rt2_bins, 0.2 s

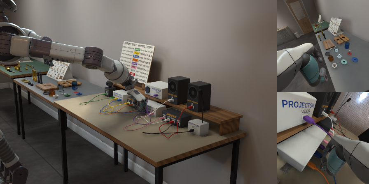R 848 -368 821, 7 2 -100, 11 -99 -1, 0, tips 24 49 133, 28 65 135, 9 56 78. L 566 513 1038, 25 0 -97, 0 -100 0, 11, tips 24 -36 133, 26 -80 135, 8 -54 93. Base. Camera -505 -2199 1571, 57 78 -26, 81 -59 0

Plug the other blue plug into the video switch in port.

0 130 129 128 138 127 128 255 128 128 128 128 128 128 128 128 128 128 128 128 128 128 128 231 128 128 128 128 128 128 128 128 128 128 128 128
